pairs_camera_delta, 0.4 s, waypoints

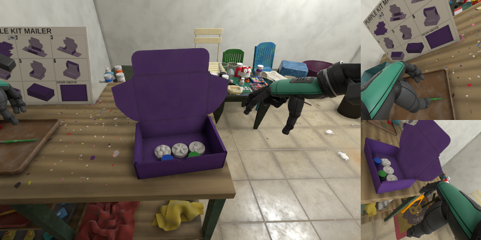R 227 -3 441, -13 71 69, -75 -53 40, 88, tips 15 -5 124, 24 98 126, 6 98 125, -10 40 66, -22 39 60. L -480 -17 492, 0 77 64, 42 58 -70, 44, tips 15 -17 124, 24 -76 125, 6 -76 125, -10 -40 66, -22 -39 60. Base. Head -2 26. Camera 1205, 1 -77 -64

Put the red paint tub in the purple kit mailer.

R: position x=+0 y=+0 z=+0 grip=-1 thumb thumb_x=+0 thumb_y=+0 thumb_z=+0 index index_x=+0 index_y=+0 index_z=+0 middle middle_x=+0 middle_y=+0 middle_z=+0 ring ring_x=+0 ring_y=+0 ring_z=-1 little little_x=+1 little_y=+0 little_z=-1 | L: position x=-113 y=-8 z=+35 rotation rx=+0.1 ry=-21.3 rz=-16.5 thumb thumb_x=+0 thumb_y=+0 thumb_z=+0 ring ring_x=+0 ring_y=+0 ring_z=+0 little little_x=+1 little_y=-1 little_z=-1 | base forward=+0 left=+0 turn_left=+0.0
